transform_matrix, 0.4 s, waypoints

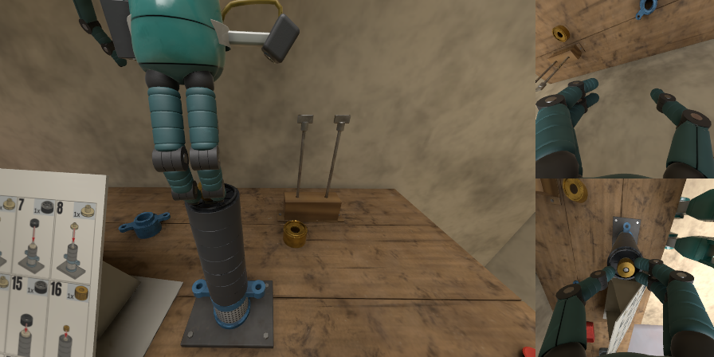R 363 62 266, 0 1 -100, -99 -14 0, 26, tips 0 -22 146, 12 21 146, -12 22 147. L 578 233 393, 35 -16 -92, 38 92 -2, 73, tips 0 46 145, 12 -44 146, -12 -45 147. Base. Head 0 29. Camera 199 0 354, 88 0 -48, 0 -100 0
right matrix: 0.139 -0.990 -0.002 0.363 -0.990 -0.139 0.015 0.062 -0.015 -0.001 -1.000 0.266; gripper: 0.026; thumb: 0.000 -0.022 0.146; index: 0.012 0.021 0.146; middle: -0.012 0.022 0.147
left matrix: -0.857 0.380 0.349 0.578 0.345 0.925 -0.159 0.233 -0.384 -0.015 -0.923 0.393; gripper: 0.073; thumb: 0.000 0.046 0.145; index: 0.012 -0.044 0.146; middle: -0.012 -0.045 0.147
base: 0.000 0.000 0.000
head: -0.001 0.504

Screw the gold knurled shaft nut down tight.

right matrix: 0.888 -0.460 0.001 0.363 -0.460 -0.888 0.014 0.062 -0.006 -0.013 -1.000 0.265; gripper: 0.027; thumb: 0.000 -0.023 0.146; index: 0.012 0.022 0.147
left matrix: -0.856 0.380 0.350 0.578 0.345 0.925 -0.159 0.233 -0.384 -0.015 -0.923 0.393
